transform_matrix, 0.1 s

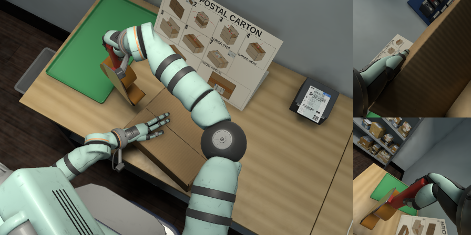R 468 215 351, 2 7 -100, 24 97 8, 17, tips 13 24 104, 19 53 105, 4 54 105. L 393 79 65, 39 -20 -90, -80 41 -44, 25, tips 45 -87 62, 22 -121 81, 4 -129 85. Base. Camera 93 -176 1245, 31 17 -94, 50 -87 1
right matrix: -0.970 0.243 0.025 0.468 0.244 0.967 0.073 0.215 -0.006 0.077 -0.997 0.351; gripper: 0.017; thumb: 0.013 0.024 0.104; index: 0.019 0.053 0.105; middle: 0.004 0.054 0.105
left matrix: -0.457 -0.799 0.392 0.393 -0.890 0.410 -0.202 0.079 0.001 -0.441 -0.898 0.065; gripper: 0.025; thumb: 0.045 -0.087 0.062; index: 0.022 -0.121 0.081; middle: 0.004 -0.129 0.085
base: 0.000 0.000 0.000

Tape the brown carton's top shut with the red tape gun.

right matrix: -0.970 0.243 0.024 0.469 0.244 0.967 0.074 0.215 -0.006 0.077 -0.997 0.351; gripper: 0.002; thumb: 0.014 0.048 0.095; index: 0.017 0.038 0.099; middle: 0.004 0.044 0.101
left matrix: -0.458 -0.810 0.366 0.393 -0.889 0.420 -0.184 0.081 -0.005 -0.410 -0.912 0.056; gripper: 0.010; thumb: 0.043 -0.087 0.063; index: 0.022 -0.115 0.087; middle: 0.004 -0.117 0.096
